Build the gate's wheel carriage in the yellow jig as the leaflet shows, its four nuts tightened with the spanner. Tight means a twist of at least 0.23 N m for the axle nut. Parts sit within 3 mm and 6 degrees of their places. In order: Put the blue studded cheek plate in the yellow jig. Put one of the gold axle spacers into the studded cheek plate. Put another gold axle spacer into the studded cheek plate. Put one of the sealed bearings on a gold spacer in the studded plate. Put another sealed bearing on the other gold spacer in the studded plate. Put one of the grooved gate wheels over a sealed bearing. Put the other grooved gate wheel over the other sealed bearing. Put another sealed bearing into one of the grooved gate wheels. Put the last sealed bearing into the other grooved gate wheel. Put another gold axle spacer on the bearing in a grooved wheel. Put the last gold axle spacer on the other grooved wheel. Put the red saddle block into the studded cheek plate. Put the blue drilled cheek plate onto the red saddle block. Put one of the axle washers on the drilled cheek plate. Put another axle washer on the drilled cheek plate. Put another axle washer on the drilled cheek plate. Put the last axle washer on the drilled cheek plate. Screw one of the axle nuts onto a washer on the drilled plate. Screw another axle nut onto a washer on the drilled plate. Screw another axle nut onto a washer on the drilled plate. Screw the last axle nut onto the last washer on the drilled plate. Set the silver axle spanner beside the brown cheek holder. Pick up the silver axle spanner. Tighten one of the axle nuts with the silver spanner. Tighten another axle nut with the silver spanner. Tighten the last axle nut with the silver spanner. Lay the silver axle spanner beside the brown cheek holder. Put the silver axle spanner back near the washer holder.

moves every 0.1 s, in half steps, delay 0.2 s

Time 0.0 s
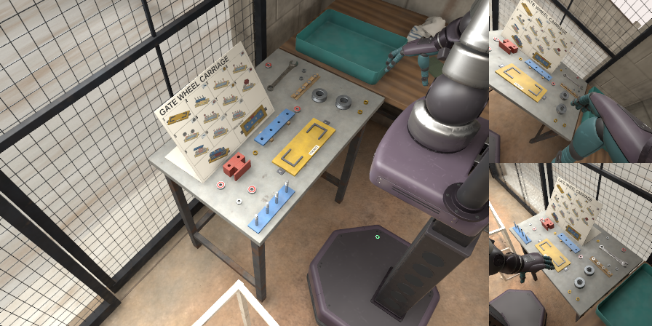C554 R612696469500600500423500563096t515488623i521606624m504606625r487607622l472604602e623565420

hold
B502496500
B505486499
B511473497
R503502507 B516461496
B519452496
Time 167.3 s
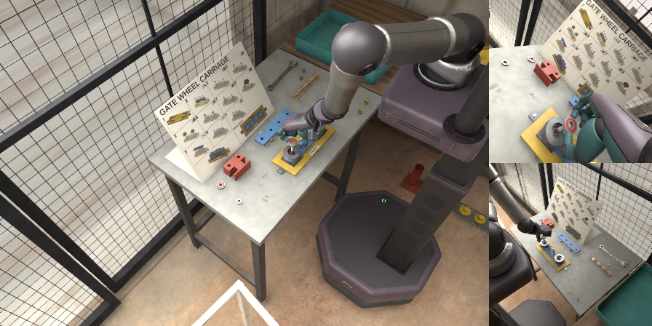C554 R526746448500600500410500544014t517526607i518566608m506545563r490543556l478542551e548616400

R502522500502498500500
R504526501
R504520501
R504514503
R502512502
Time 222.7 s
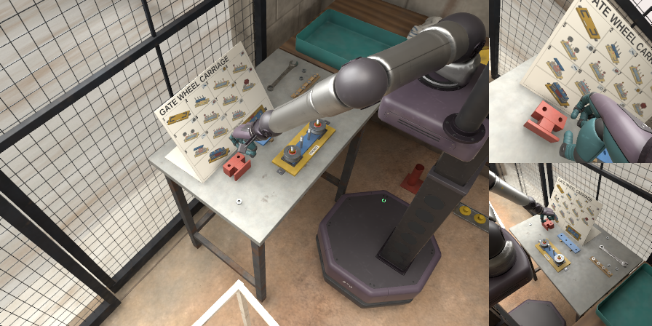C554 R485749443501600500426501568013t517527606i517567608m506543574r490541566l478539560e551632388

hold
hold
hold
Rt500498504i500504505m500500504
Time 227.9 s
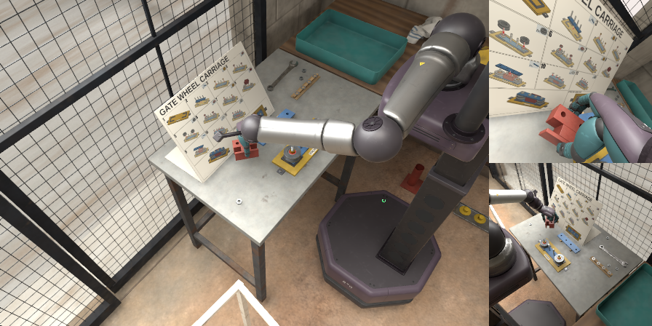C554 R487746448500600499488501599052t515511625i523578625m506578625r490543555l478542550e562657377

R549478533500586500500e461498540
R552476529500584500500
R554478528500584498500t502544487i499478495m500477493
R557478524500584498500
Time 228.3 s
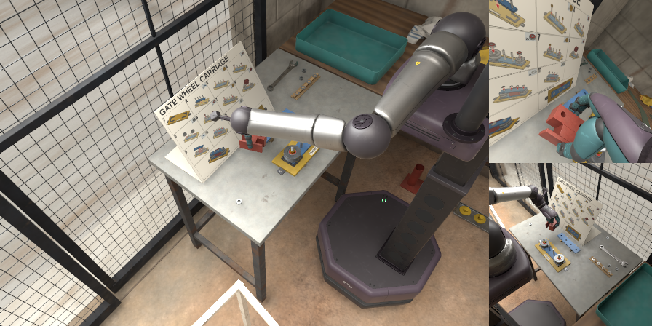C554 R493744454499600500532501595052t515511625i523578625m506578625r490543555l478542550e557660383

R561480523500584498500
R562480519500584500500e469484539
R566480517498584500500
R569482514498584500500
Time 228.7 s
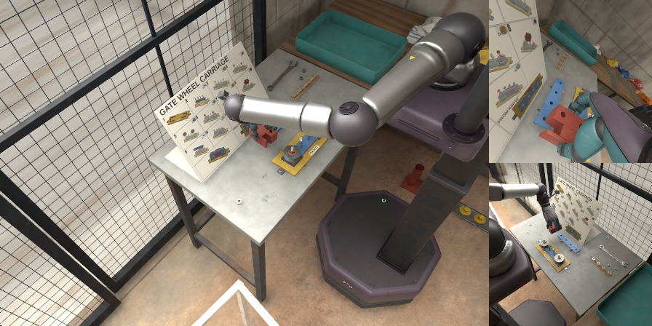C554 R504741459500600501578500563052t513512625i524578625m507578626r490543555l478542550e551657390

R571482512498584500500
R571484510500584500500e478482533
R574482509500584500500
R576484507500584500500t505544487m498476492
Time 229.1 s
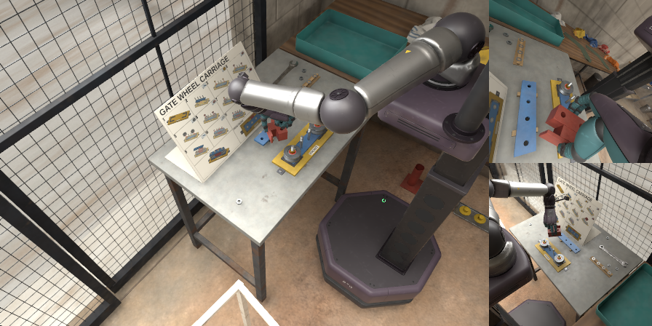C554 R515739462499600500599500517052t513512625i524578625m507578626r490543555l478542550e546653396

R574484507498582500500
R572484508498578500500e482478531
R562484507498568500500e485484530
R550486505500554500500e490490521
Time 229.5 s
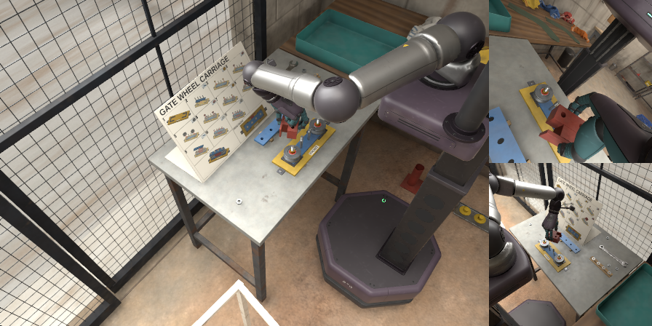C554 R527738463499600501594501467052t513512625i524578625m506578626r490543555l478542550e543649401

R534488502500536500500e489488514
Re492490509
R508492501
Rt505544487
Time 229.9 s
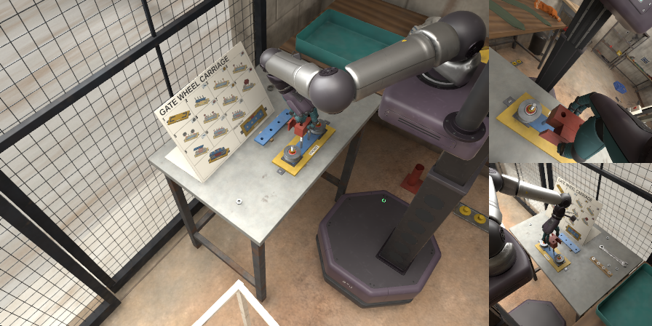C554 R536736464500600500577500437052t514512625i524578625m506578626r490543555l478542550e541647405

hold
hold
hold
hold
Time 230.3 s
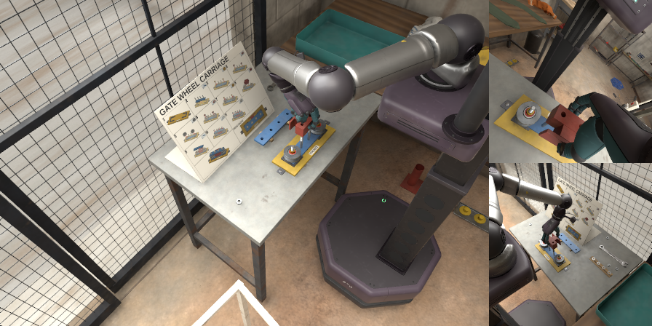C554 R536736464500600500576500435052t515511625i524578625m506578626r490543555l478542550e540647405

R504494499
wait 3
R504506499500502500500
R506518499
R506522499
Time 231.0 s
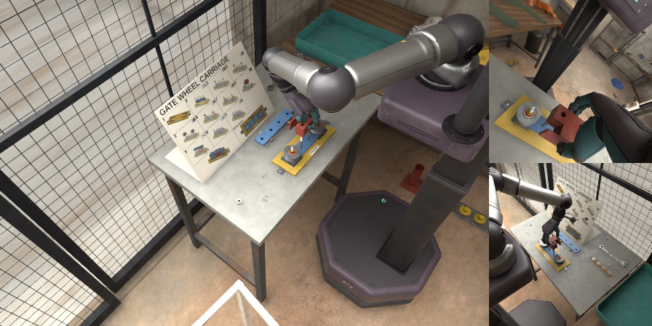C554 R537737464500600500576500435052t515511625i524578625m506578626r490543555l478542550e540647405

R504518501500502500500
R504516501
R504522501
R502536500e498528510
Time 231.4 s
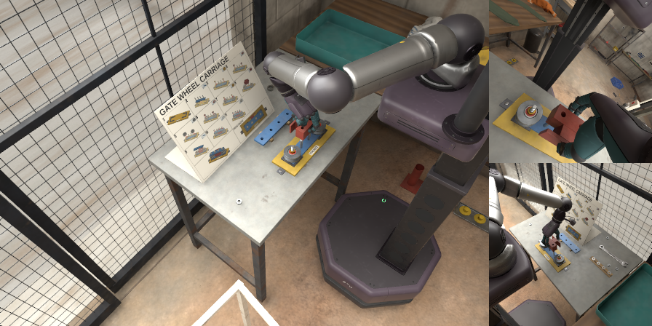C554 R537741464500600500575500434052t515511625i524578625m506578626r490543555l478542550e540649406

R502546500e500540510
R502552500e500540512
R502552500
R502540500
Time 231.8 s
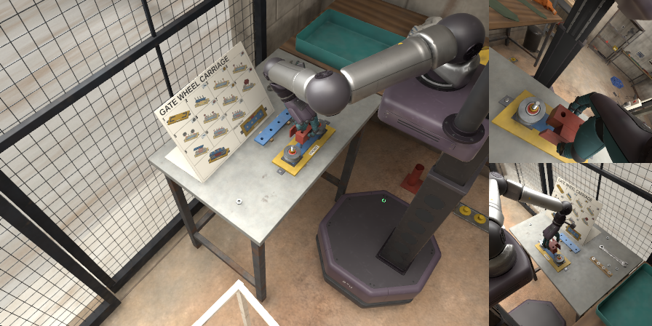C554 R537746464500600500575500433052t515511625i524578625m506578626r490543555l478542550e540653408

R502526500
hold
hold
hold
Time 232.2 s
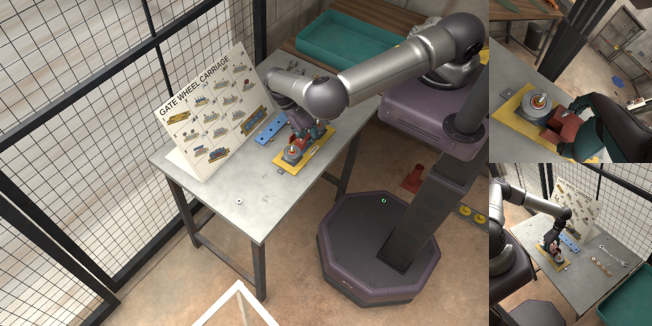C554 R537756464500600500575500434052t515511625i524578625m506578626r490543555l478542550e540658410

R504502503t503534492i498483497m500482495
R504496503t501512499i499494499m500494499
R504474503t500499500i500501500m500501500
R502446502t500497500i500503500m500503500e503472482
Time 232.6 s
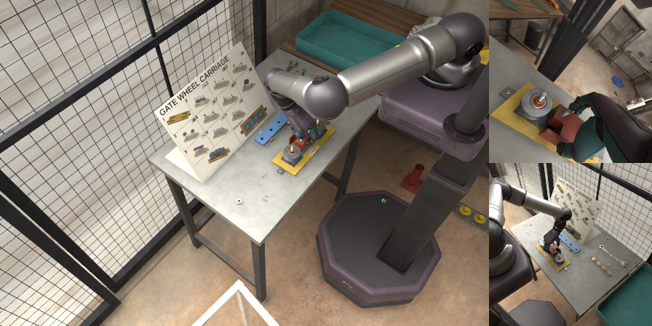C554 R537756464500600499575500434052t515511625i524578625m506578626r490544555l478542550e539658410

R502422500t500495500i500505500m500505500
R502422498t500490499i500512500m500511499r500498504l500498504
R504446499t500495499i500507500m500508499l500499503
Rt500499500m500504500r500498506l501498506
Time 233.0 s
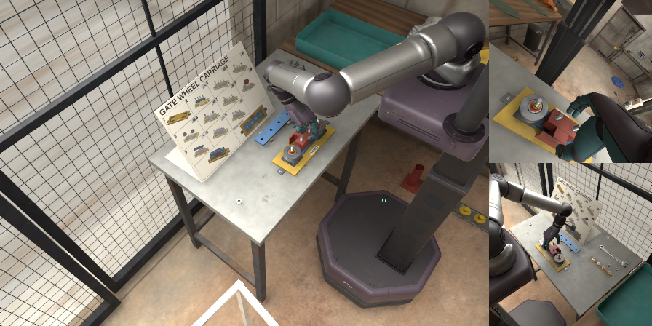C554 R537748464500600500575500433061t515507625i524583626m506583626r490543556l478542551e540654408

Rm500499500r500499503l501499503
R502496500t500502500m500499500l500500502
Rr500500502l500500502
Rt500501500l501499503
Rr500500502l501499503
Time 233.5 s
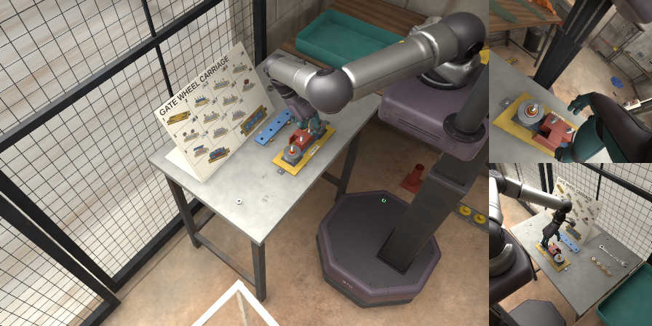C554 R537743464500600500575500433070t515504624i524589625m506589626r490541562l479539556e540650407

Rr500500502l500500501
Rt500499500i499502500m500495499
Rt500493500i497508500m499478490r500499501
Rt500487500i494514500m499463472r500499501
Rt500485499i493514498m500463459l500500501
Rt500490498m501479462
